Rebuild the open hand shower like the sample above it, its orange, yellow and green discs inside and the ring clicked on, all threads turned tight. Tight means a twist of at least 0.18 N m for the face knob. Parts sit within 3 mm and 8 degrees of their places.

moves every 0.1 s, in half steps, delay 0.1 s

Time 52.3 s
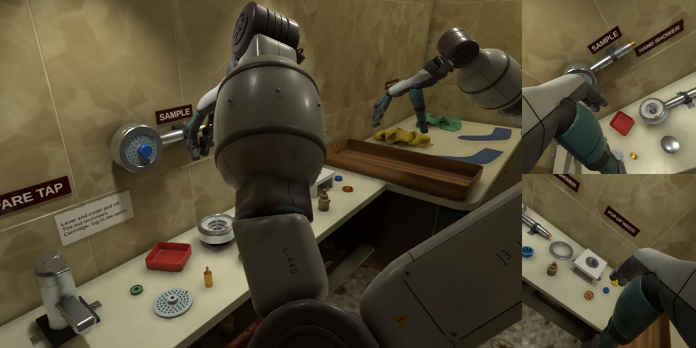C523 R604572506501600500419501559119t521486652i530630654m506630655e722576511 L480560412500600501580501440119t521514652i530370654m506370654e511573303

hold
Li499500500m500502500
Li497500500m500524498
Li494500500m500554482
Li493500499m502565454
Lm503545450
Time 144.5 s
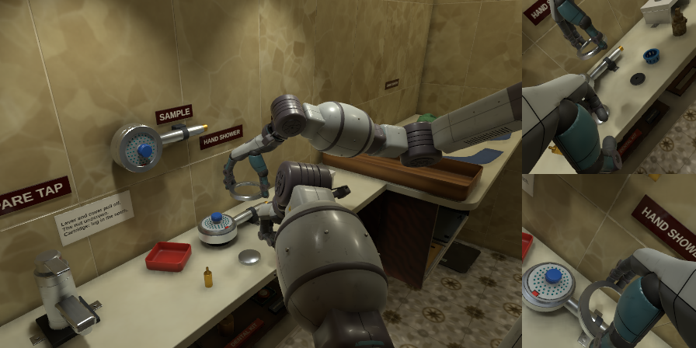C523 R486608473499600501415499553099t521498653i534617655m509618654e614585494 L507622415500600499548499412016t524467634i525416635m509445593e537595283

R432506422e432490440
R441514433e446494445
R455526453e465500456
R473540471e483510470
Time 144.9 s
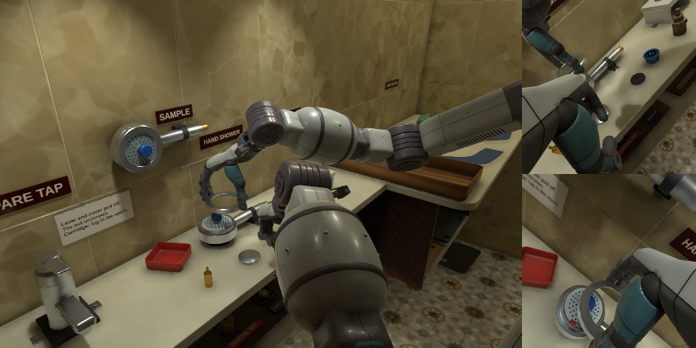C523 R471609457499600501415499553099t521498653i534617655m509618654e600583482 L507621415500600499548500412016t524467634i525416635m509445593e537595283

R489542487e500514484
R498534496
R500516502
hold
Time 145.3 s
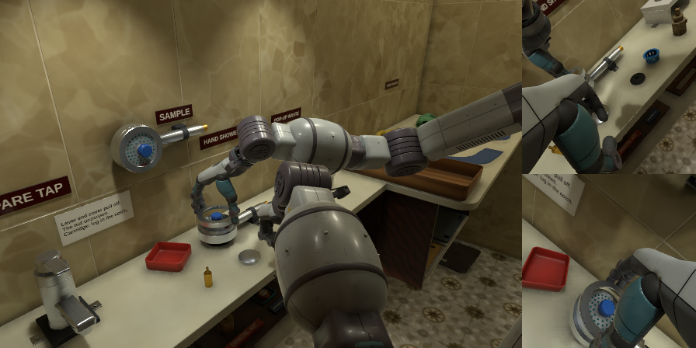C523 R467617453499600501415498553099t521498653i534617655m509618654e597584478 L507621415500600499548500412016t524467634i525416635m509445593e537595283

R500502500
hold
hold
hold
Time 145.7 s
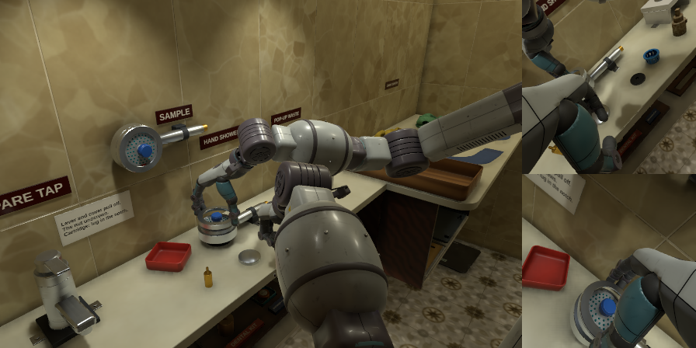C523 R467618453499600501415498553099t521498653i534617655m509618654e598585478 L507621415500600499548500412016t524467634i525416635m509445593e537595283

R498502502
R498506502
R496508502
R498510502
R498510502
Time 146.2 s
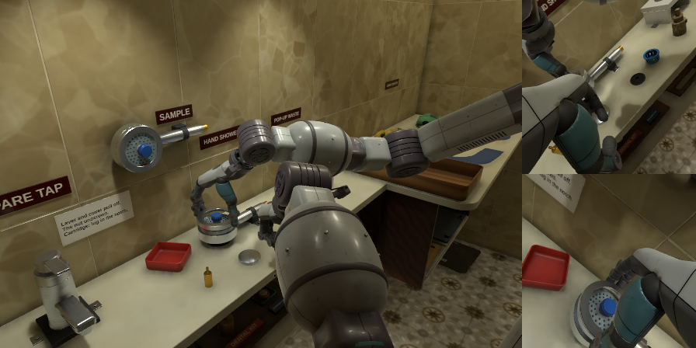C523 R467619453499600501415498553099t521498653i534617655m509618654e598585477 L507622415500600499548500412016t524467634i526416635m509445593e537595283

R500512502
R500512500
R500514500
R500516500t504551496
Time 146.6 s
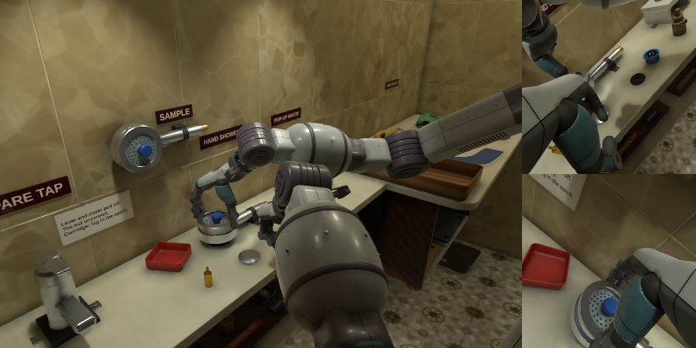C523 R467620454498600501415498553099t521498653i534617655m509618654e598586477 L507621415500600499548500412016t524467634i525416635m509445593e537595283

R500514502
R500510502
R500512502
R498518502
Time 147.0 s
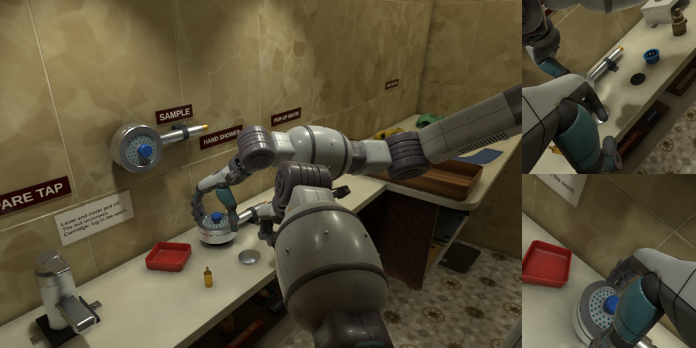C523 R467622453499600501415498553099t521498653i534617655m509618654e598586476 L507621415500600499548500412016t524467634i525416635m509445593e537595283

R498522502
R500526502
R500530502
hold
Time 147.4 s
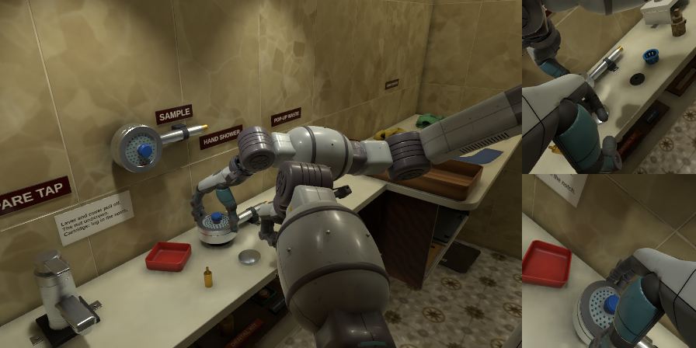C523 R467623453498600501415498553099t521498653i534616655m509617654e598587476 L507621415500600499548500412016t524467634i526416635m509445593e537595283

R498528504
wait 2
R500514504
R500504504
R498498504
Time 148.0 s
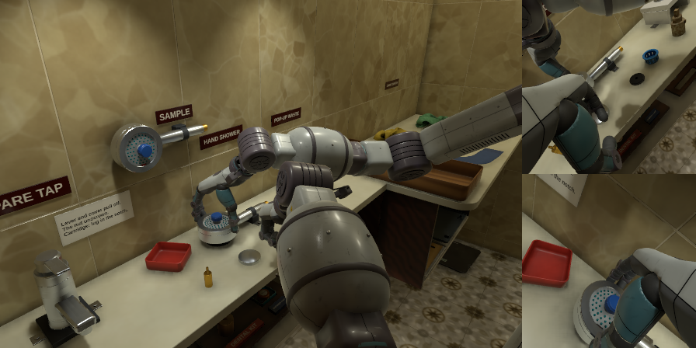C523 R467623453498600501415498553099t521498653i534617655m509618654e598587476 L508621415500600499548500412016t524467634i525416635m509445593e537595282

R498494502
hold
Rt502552496
hold
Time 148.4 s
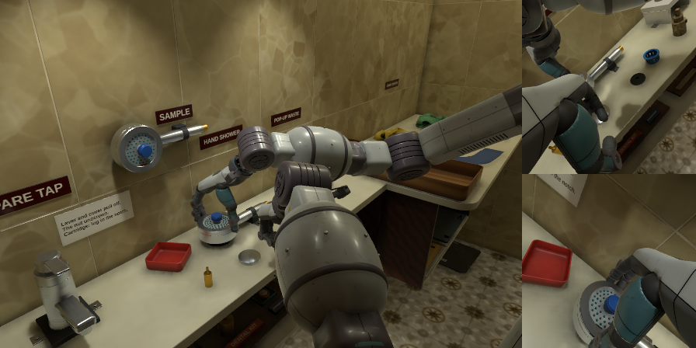C523 R467623453499600501415499552099t522497653i534616655m509617654e598587476 L507621415500600499548500412016t524467634i526416635m509445593e537595283

hold
R500500500
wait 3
Rt501532500i499485501m500485499
Rt500505501i500498500m500497500
Rt500499500i500501500m500501500
hold
Rt500501500i500501500m500501500
Rt500501500m500501500
